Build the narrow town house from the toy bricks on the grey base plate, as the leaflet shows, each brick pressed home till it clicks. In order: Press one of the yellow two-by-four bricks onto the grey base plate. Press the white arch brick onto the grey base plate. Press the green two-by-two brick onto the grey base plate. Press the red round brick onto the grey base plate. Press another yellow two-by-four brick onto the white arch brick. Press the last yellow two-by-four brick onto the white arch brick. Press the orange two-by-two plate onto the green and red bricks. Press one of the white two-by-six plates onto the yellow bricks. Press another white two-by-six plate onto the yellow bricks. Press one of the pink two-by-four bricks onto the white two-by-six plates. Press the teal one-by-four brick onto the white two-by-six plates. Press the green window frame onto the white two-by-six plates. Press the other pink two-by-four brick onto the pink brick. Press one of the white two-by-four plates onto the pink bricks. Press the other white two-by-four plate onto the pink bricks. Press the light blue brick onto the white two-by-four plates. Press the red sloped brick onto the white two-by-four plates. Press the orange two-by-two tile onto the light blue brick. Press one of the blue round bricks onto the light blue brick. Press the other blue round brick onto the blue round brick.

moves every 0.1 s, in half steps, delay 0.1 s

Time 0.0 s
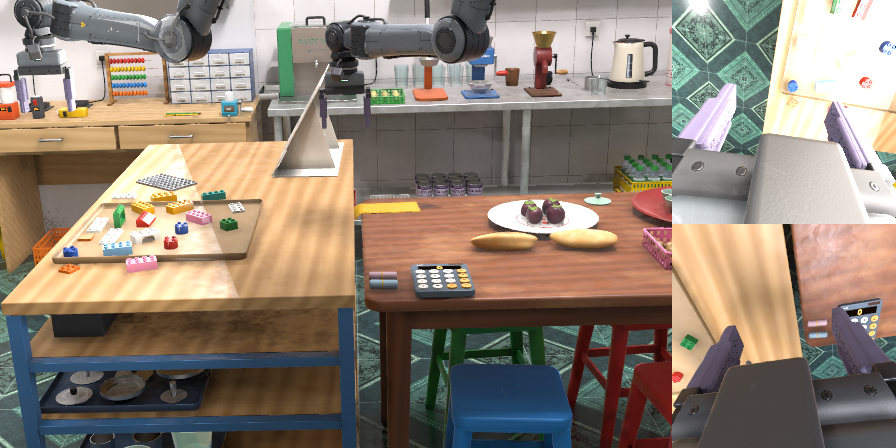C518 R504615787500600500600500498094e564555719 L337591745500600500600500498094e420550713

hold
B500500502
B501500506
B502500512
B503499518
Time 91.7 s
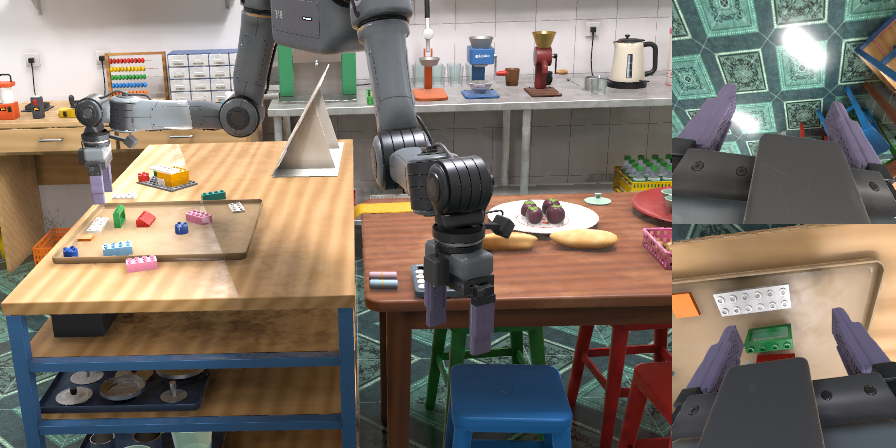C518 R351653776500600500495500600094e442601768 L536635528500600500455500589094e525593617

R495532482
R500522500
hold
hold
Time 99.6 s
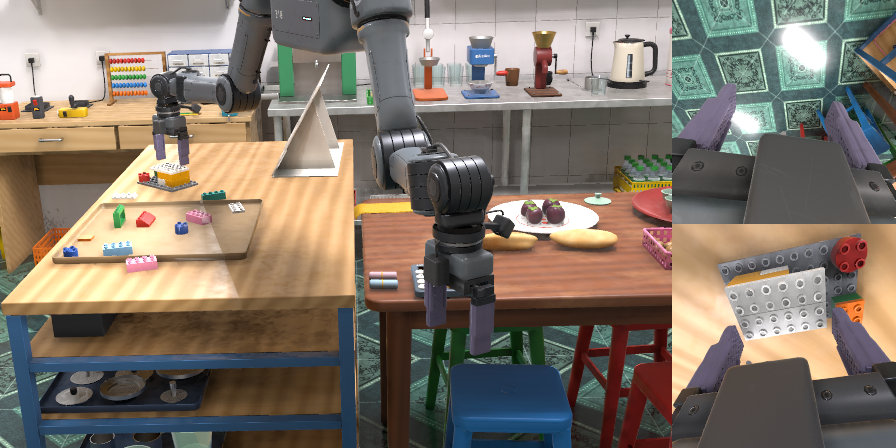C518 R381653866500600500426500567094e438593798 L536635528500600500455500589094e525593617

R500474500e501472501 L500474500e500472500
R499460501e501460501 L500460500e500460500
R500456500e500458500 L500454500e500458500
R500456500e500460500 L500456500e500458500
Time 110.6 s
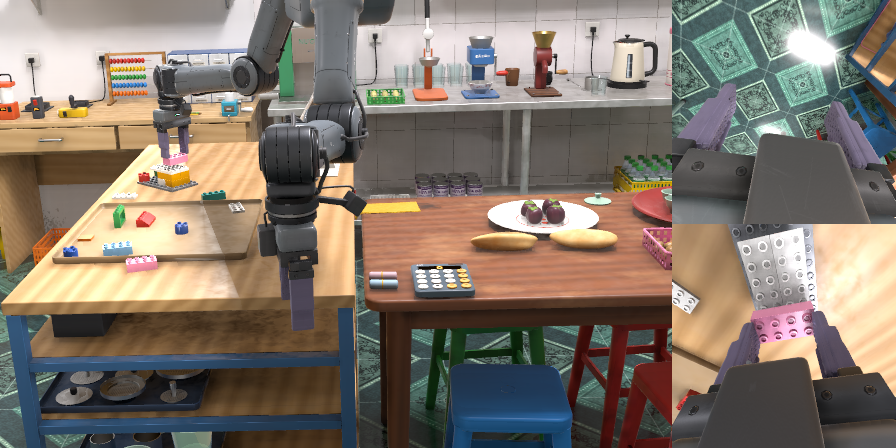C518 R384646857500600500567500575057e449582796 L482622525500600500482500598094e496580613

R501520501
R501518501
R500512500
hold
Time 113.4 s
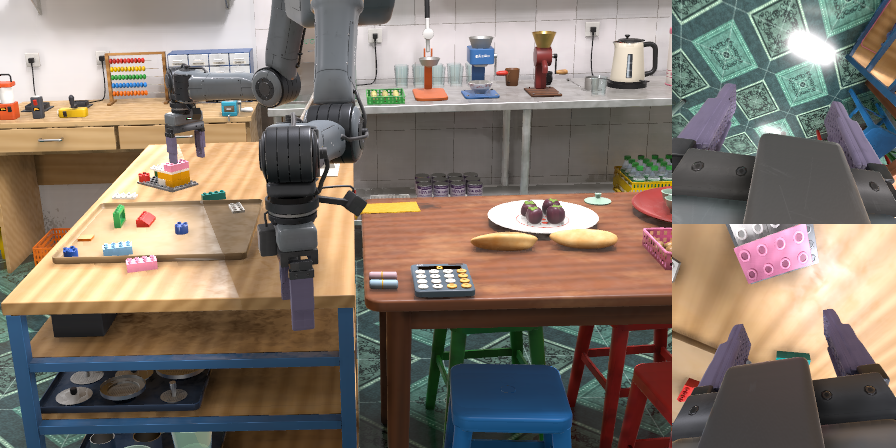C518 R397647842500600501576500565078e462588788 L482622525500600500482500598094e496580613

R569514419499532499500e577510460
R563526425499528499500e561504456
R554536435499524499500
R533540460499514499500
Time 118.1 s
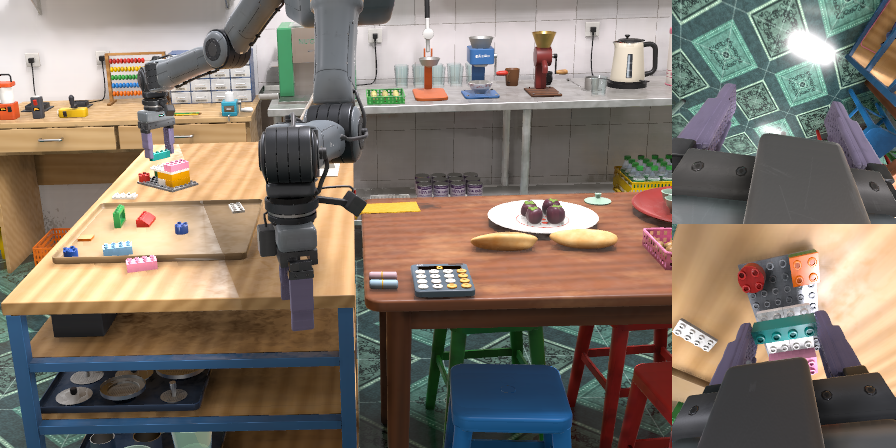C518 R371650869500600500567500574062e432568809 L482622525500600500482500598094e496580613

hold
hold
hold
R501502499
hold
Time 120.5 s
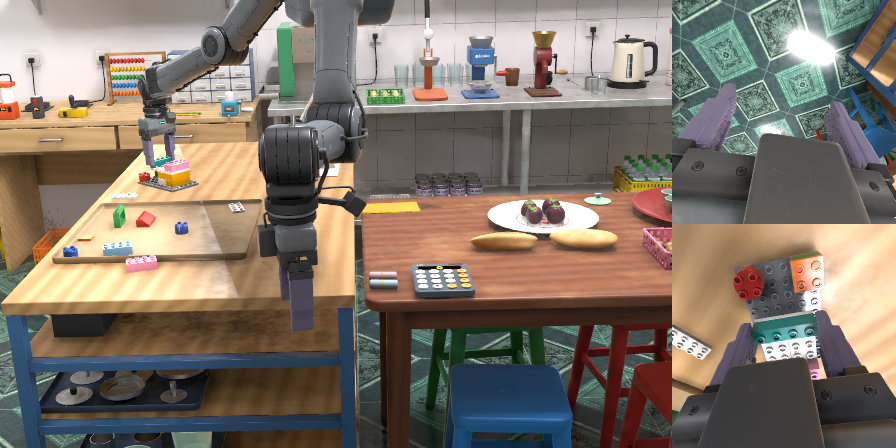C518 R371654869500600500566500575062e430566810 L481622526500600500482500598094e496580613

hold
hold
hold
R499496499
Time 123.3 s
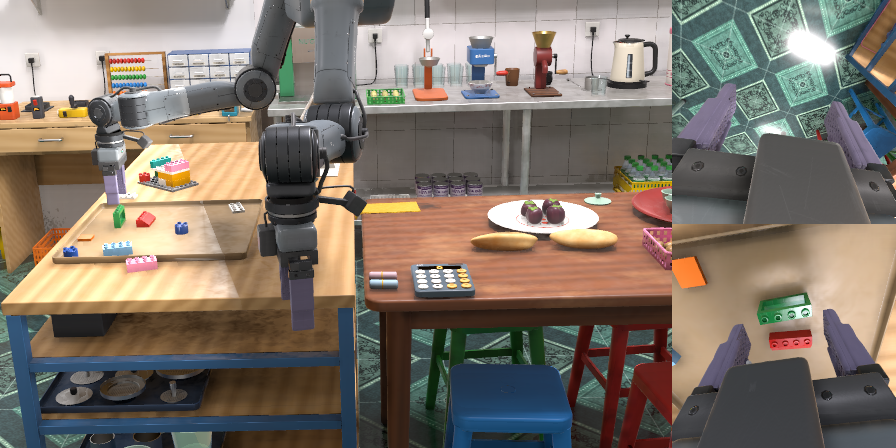C518 R362651772500600501498499600077e451586771 L482622525500600500482500598094e496580613

R500510500499500501494
R500522500
R501534501e493496485
R500538500
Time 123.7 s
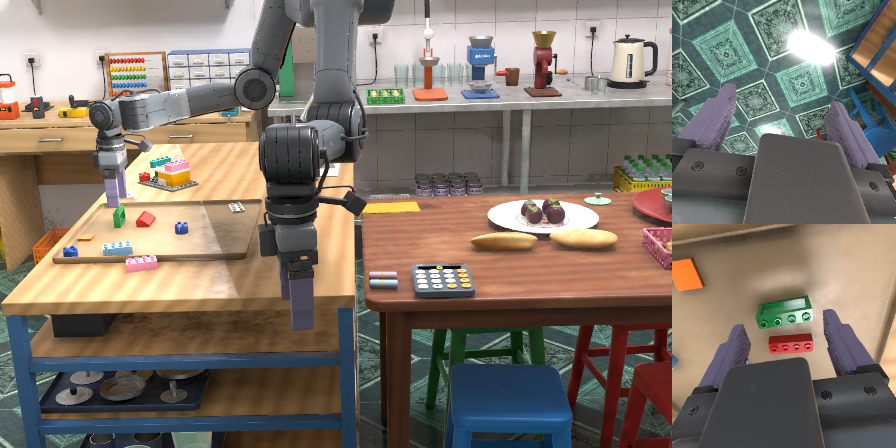C518 R362655772500600500497500600077e451586770 L482622525500600500482500598094e496580613

R499532499
R501522501
hold
R500502500
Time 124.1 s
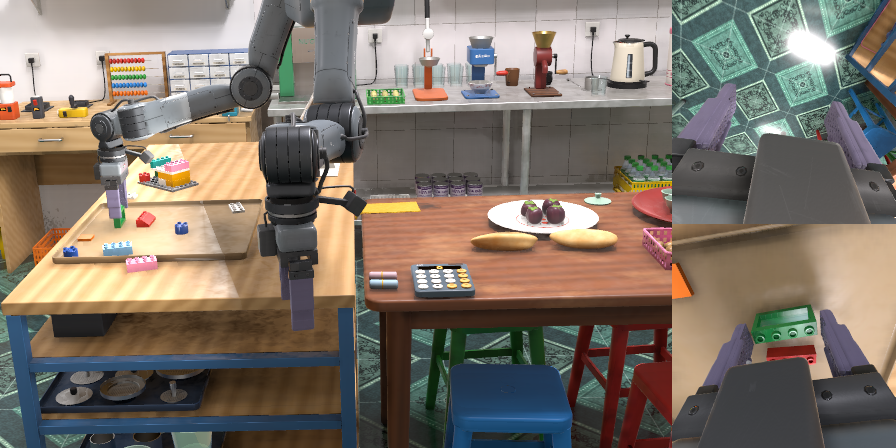C518 R362661772500600500498500600071e449585768 L482622525500600500482500598094e496580613

R499500499500500500460
R500500500500500500460
R500500500500500500460
R500500500
hold
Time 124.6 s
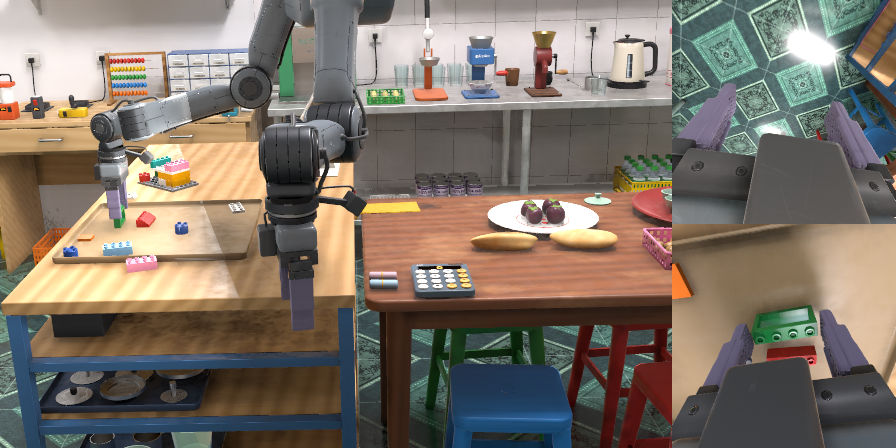C518 R362661772500600500498500600064e449585768 L482622525500600500482500598094e496580613

R500500500500500500490
R500496500500500500490
R500482500500500500490
R500466506
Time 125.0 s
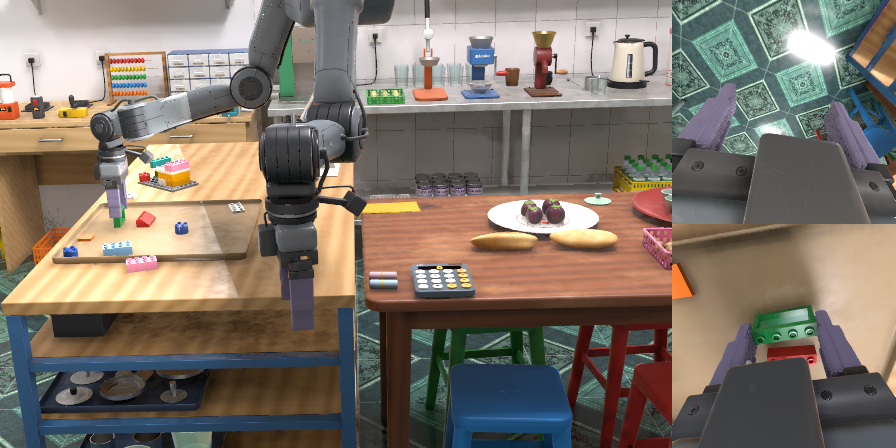C518 R362660772500600500498500600063e449585768 L482622525500600500482500598094e496580613

R505446527500504500500
R511434555501508499500
R516446579501516499500
R519466596500524500500
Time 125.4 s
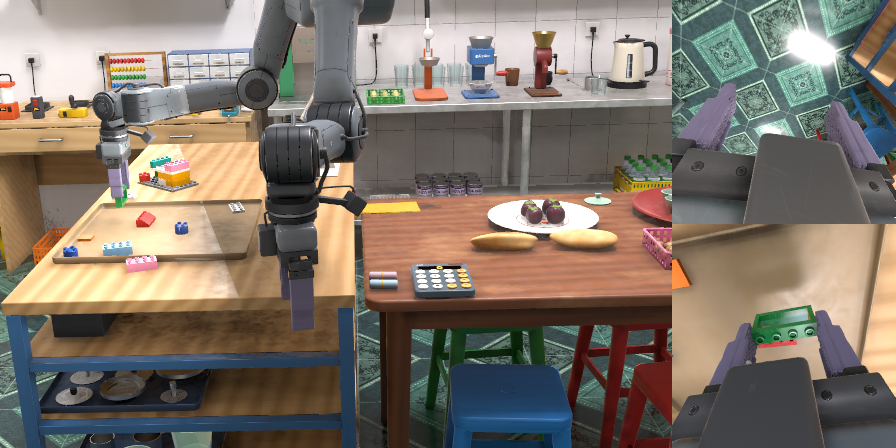C518 R364648780500600501502499600063e452586773 L482622525500600500482500598094e496580613

R521480606499528499500
R522488607500528500500
R520488607500528500500
R521488606501530499500
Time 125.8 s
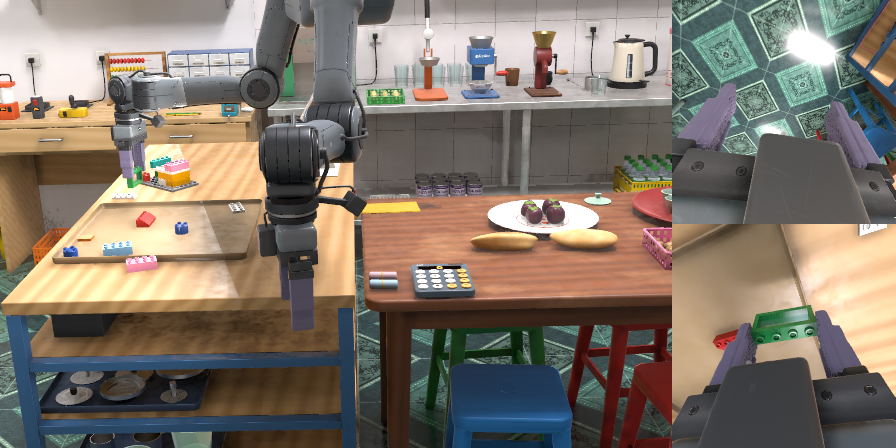C518 R368644803500600500523500597063e454587780 L481622525500600500482500598094e496580613

R520488607501530499500
R520488607500528500500
R521488606500528500500
R522490607501530499500
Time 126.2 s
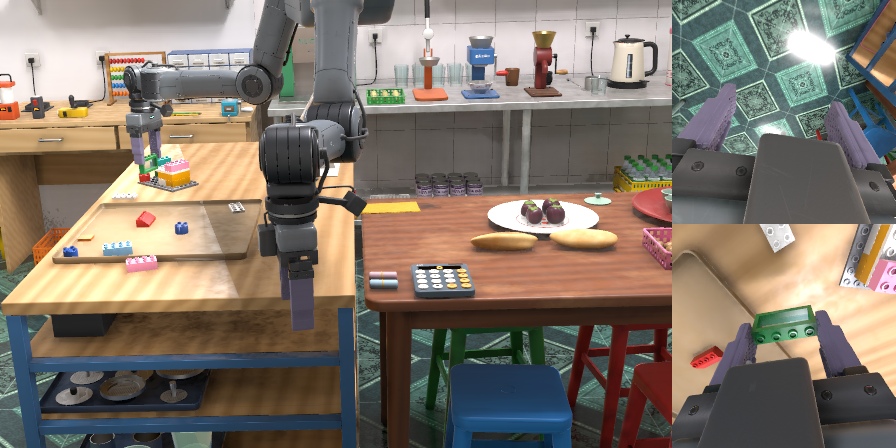C518 R373641827500600500544500590063e452585786 L482622525500600500482500598094e496580613

R521488606503530500500
R519488604501528501500
R519496601500522500500
R518504592500514500500
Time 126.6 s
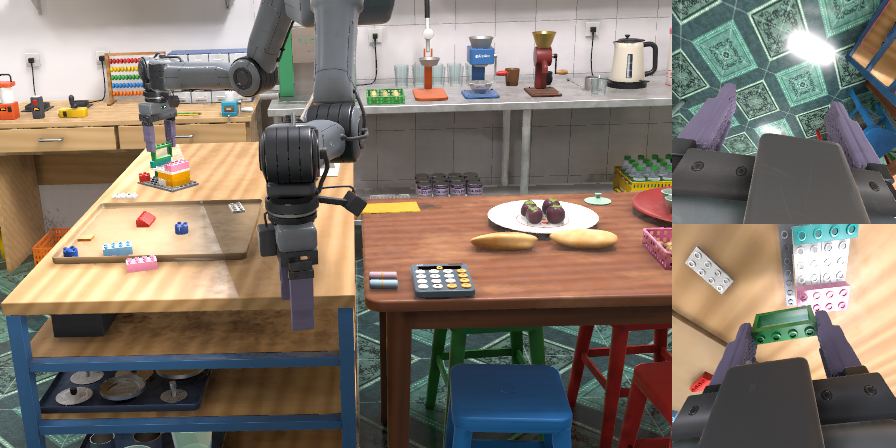C518 R378639850500600500563500578063e448582795 L482622525500600500482500598094e496580613

R511516561501508501500
R506524528
R503524506501500499500
R500516500
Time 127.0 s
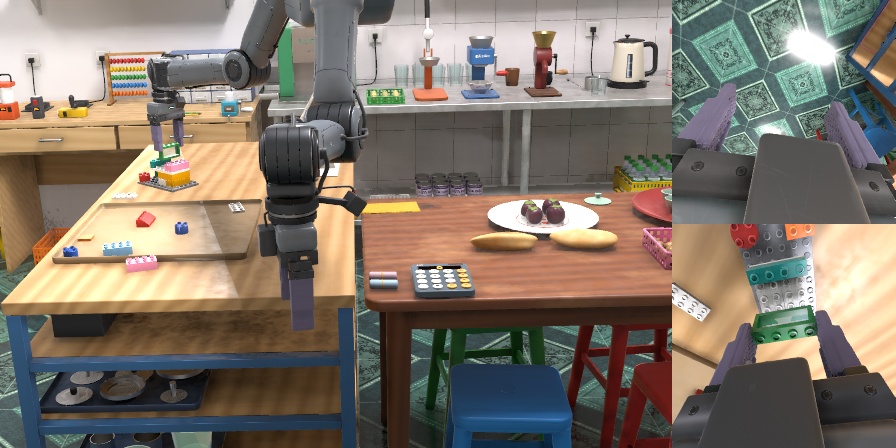C518 R380643861500600500566500575063e444579800 L482622525500600500482500598094e496580613

hold
hold
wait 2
R503514500
R504524498
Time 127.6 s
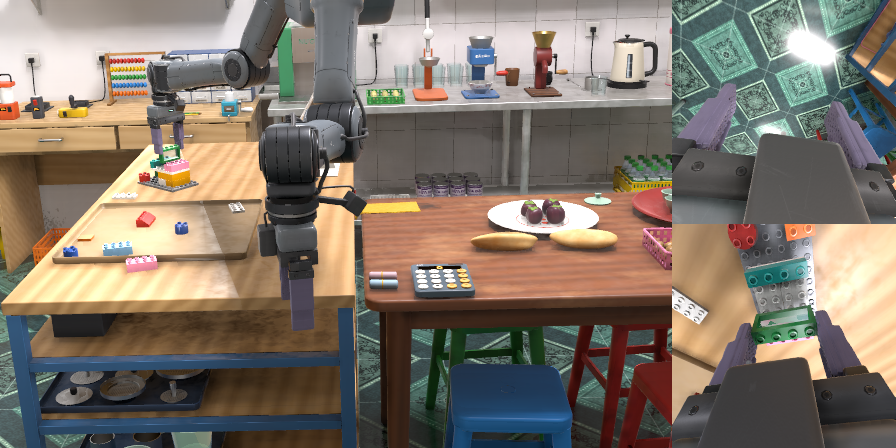C518 R380644861500600500566500575063e443578800 L482622525500600500482500598094e496580613

R503520497
R501510499
R501506499
R501504499
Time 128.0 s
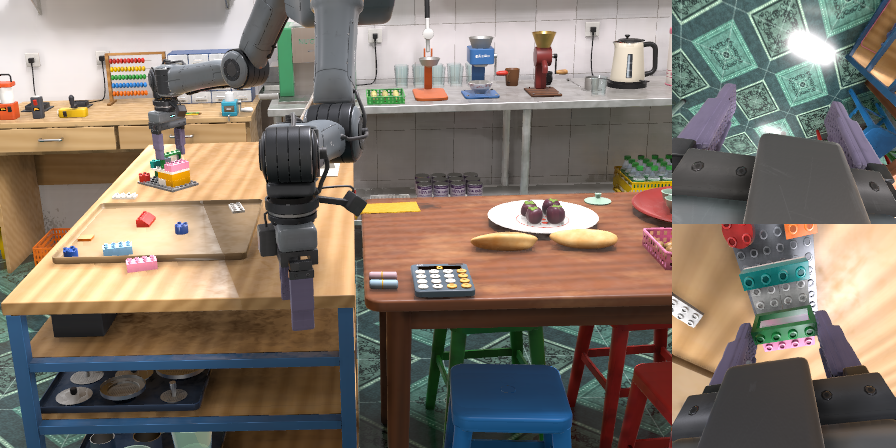C518 R380648861500600500566500575063e443578800 L482622525500600500482500598094e496580613

hold
R499500501
R500502500
R503504500
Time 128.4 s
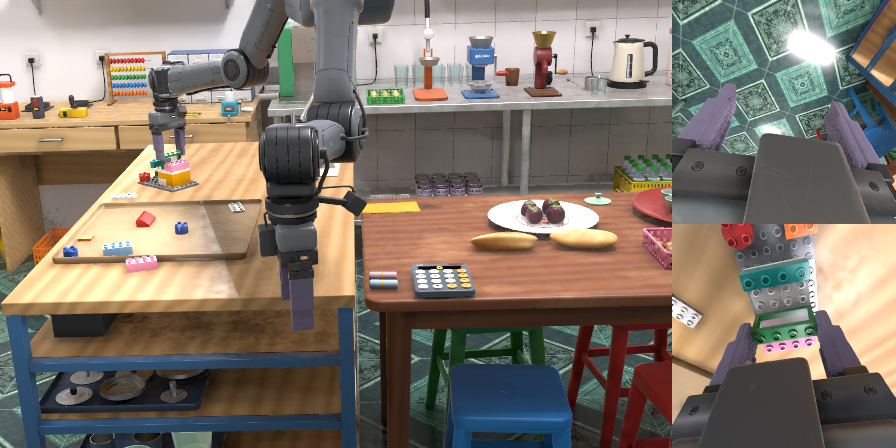C518 R380648861500600500566500575063e443578799 L482622525500600500482500598094e496580613

R504514498
R504522496
R506522494
hold
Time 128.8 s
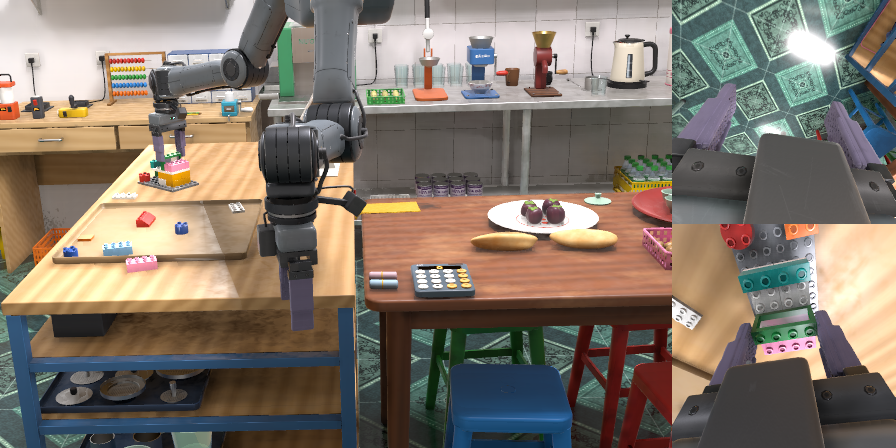C518 R380649861500600500566500575063e443578799 L481622526500600500482500598094e496580613

hold
R503510497
R501502499500502500510
R500500500500502500507
R500500500500500500500
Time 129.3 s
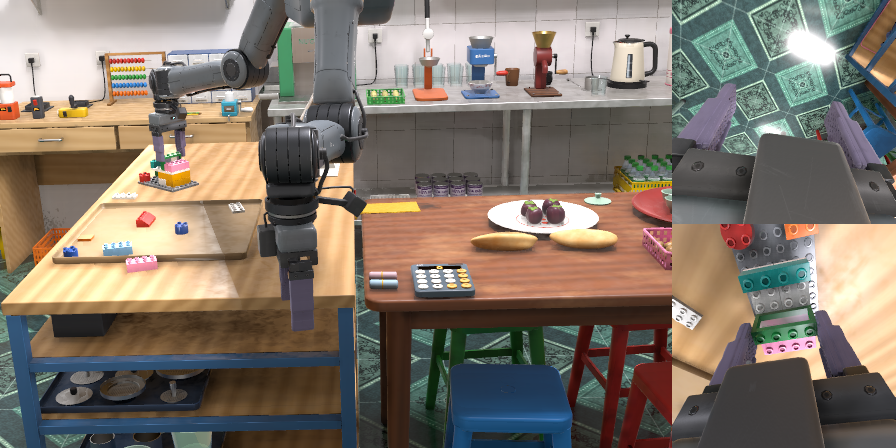C518 R380649861500600500567500574063e443579799 L482622525500600500482500598094e496580613

hold
hold
hold
R500496500
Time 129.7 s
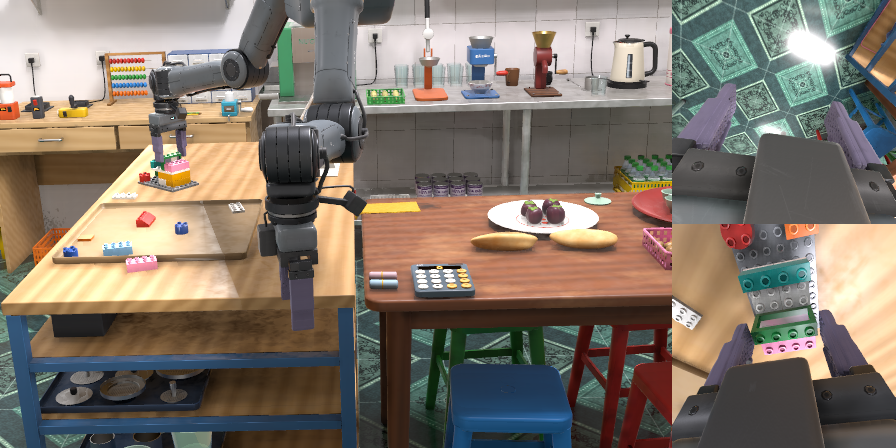C518 R381649861500600500567500575070e443578799 L482622525500600500482500598094e496580613

R500482497
R500472497
R500480497
R500492500e511506503
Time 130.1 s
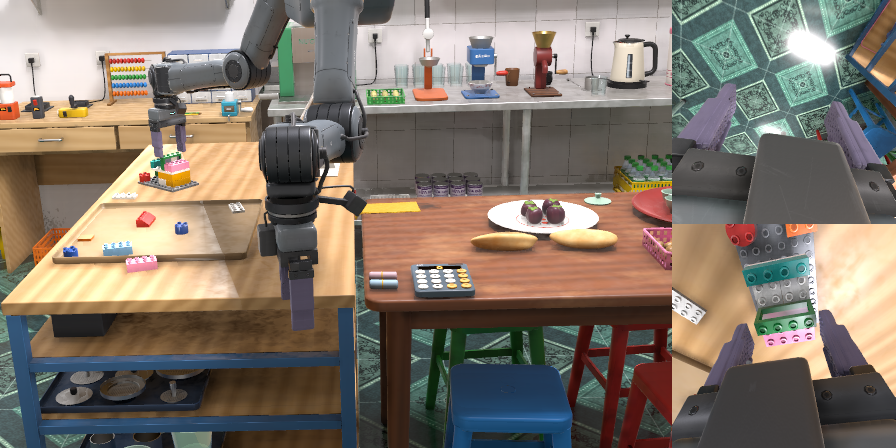C518 R381645860500600500567500575070e444579799 L482622525500600500482500598094e496580613

Re516506504
hold
Re513504504
hold
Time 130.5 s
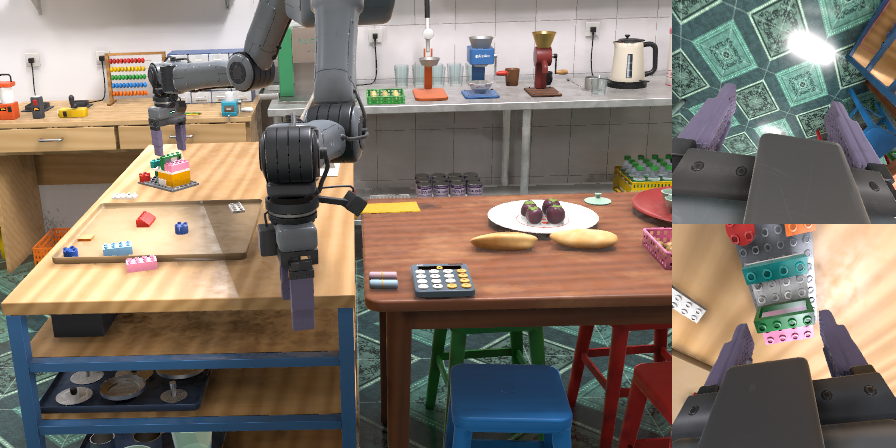C518 R380645860500600500567500575070e446580800 L482622525500600500482500598094e496580613

Re512502508
hold
R501500499500500500497e507498510
R501490470499500501497e514510488
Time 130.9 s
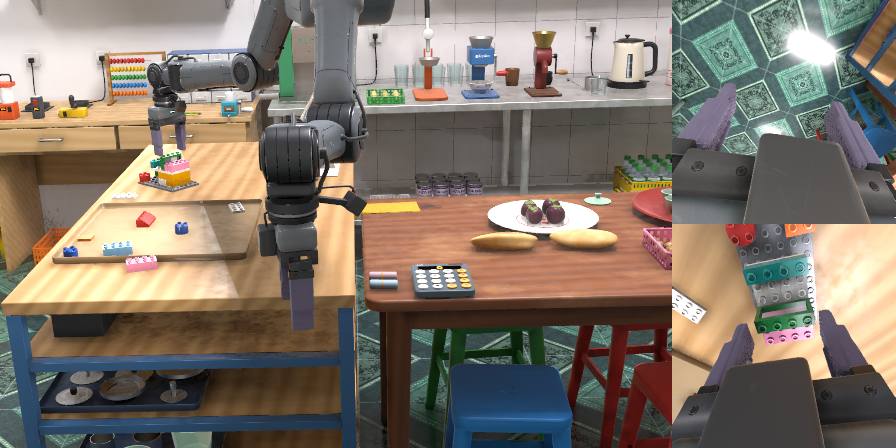C518 R380645860500600501567499575070e449580801 L482622525500600500482500598094e496580613

R505476433499502501500
R508480402499504499500
R507494391499506499500
R506502390500508500500
